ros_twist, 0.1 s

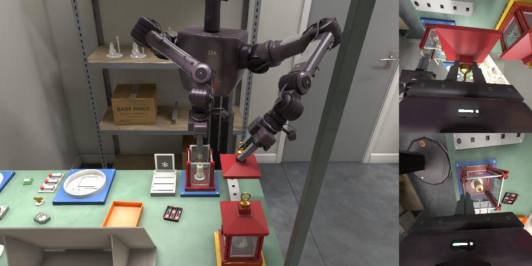R 438 102 1052, 0 0 -100, 92 39 0, 1. L 548 287 1139, 23 -56 -80, 92 39 0, 31. Base. Camera 1329 441 1676, -80 -31 -51, -37 93 2

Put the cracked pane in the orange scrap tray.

right_twist: {linear: {x: 0.004, y: -0.001, z: 0.194}, angular: {x: 0.00, y: 0.00, z: 0.00}}
right_gripper: {position: 0.000}
left_twist: {linear: {x: 0.000, y: 0.000, z: 0.000}, angular: {x: 0.00, y: 0.00, z: 0.00}}
left_gripper: {position: 0.000}
cmd_vel: {linear: {x: 0.000, y: 0.000}, angular: {z: 0.00}}
